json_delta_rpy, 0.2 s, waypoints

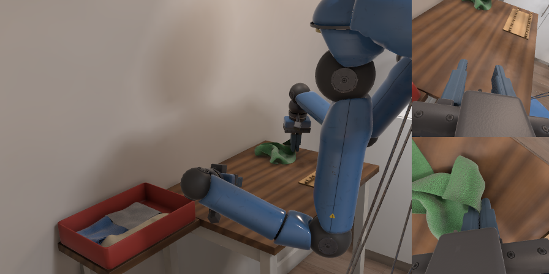R 605 -389 41, 12 -6 -99, -72 -70 -5, 6. L 434 171 150, 31 -87 -37, -94 -33 0, 39. Base. Camera -380 1066 702, 67 -67 -33, -72 -70 -5

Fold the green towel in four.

{"right": {"position": {"x": -2.5, "y": 7.1, "z": 20.7}, "rotation": {"roll": 0.0, "pitch": 0.1, "yaw": 0.0}, "grip": 0.02}, "left": {"position": {"x": 0.1, "y": 0.1, "z": -0.2}}, "base": {"forward": 0.0, "left": 0.1, "turn_left": 0.0}}
